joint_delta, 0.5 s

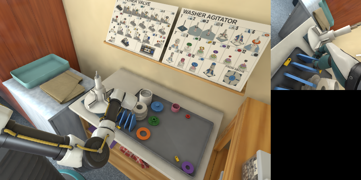R joints 3 47 86 76 -60 -77, 438 -448 85, 25 -15 -96, 51 86 0, 2, tips 15 38 124, 24 55 125, 6 55 125, -10 40 63, -21 39 57. Torso joints 426. Base. Camera -150 -572 820, 73 4 -68, 8 -100 3

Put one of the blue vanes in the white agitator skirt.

R479555561527504556498t502518493i498491496m500491496r500500495l500500496 B500500500
